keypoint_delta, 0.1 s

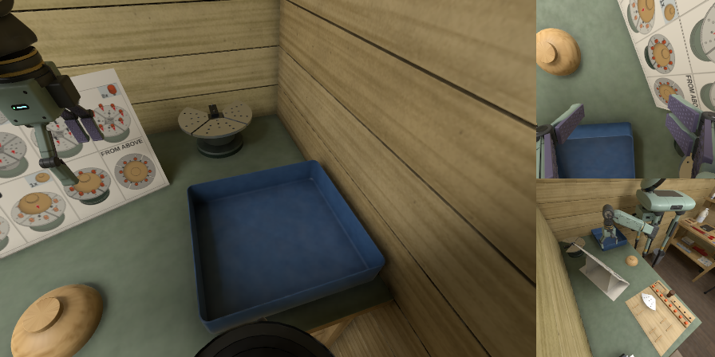R -329 277 330, 0 100 1, -23 -1 97, 107. Base. Head -2 45. Camera 1331, 0 71 71, 100 0 0

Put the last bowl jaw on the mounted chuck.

R466498456486499496514501501 B500500500 E499500
